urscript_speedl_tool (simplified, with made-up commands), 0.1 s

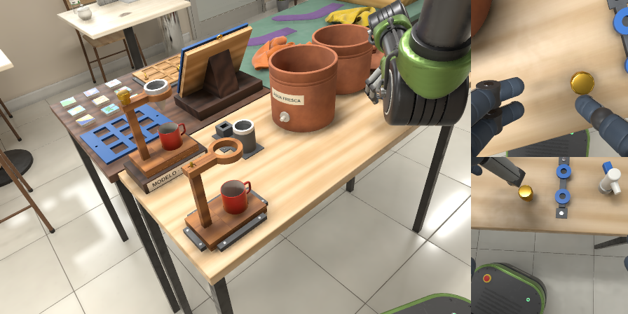R 510 456 839, -36 87 34, 69 0 73, 126, tips 0 -75 146, 12 74 147, -12 74 147. L 347 540 882, -14 97 19, 96 9 25, 44, tips 0 31 146, 12 -30 146, -12 -29 146. Camera 628, -7 63 78, 99 12 0

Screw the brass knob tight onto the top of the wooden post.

right: speedl(in_tool([0.000, 0.000, 0.000, 0.00, 0.00, 0.00]), a=5)
right: rq_move(0)
right: set_thumb([0.000, 0.000, 0.000])
right: set_index([0.000, 0.000, 0.000])
right: set_middle([0.000, 0.000, 0.000])
left: speedl(in_tool([-0.009, 0.087, 0.020, -0.05, -0.07, -0.52]), a=5)
left: rq_move(167)
left: set_thumb([0.000, 0.000, 0.000])
left: set_index([0.000, 0.000, 0.000])
left: set_middle([0.000, 0.000, 0.000])
